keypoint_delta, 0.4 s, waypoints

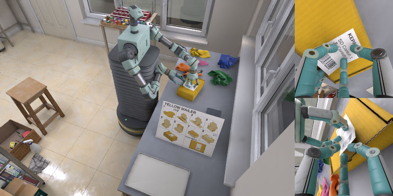R 289 1185 1255, 86 39 -34, -33 92 23, 18, tips 0 -17 147, 15 9 147, -14 9 147. L 361 1194 1210, 8 100 -6, 81 -10 -57, 32, tips 0 24 146, 20 -12 146, -21 -12 147. Base. Camera 2036, -2 75 67, 100 3 0

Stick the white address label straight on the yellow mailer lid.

R461503444509475508515478504t500500500i500500500m500500500 L500503501505500497496501503t500501500i506498502m498500501 B500500500
